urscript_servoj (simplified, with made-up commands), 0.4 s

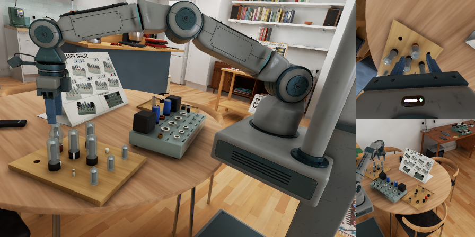R joints -42 65 15 44 -14 73 0, 533 518 866, 0 -1 -100, 80 -60 0, 57. Torso joints 484. Base. Camera -99 772 1128, 56 -75 -35, -77 -63 13
servoj([-0.7387, 1.1367, 0.2579, 0.7660, -0.2455, 1.2675, 0.0005])
rq_move(124)
set_torso([0.484])
set_base([0.000, 0.000, 0.0000])

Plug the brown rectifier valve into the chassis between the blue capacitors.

servoj([-0.7402, 1.1438, 0.2571, 0.7646, -0.2456, 1.2588, 0.0026])
set_base([0.000, 0.000, 0.0002])
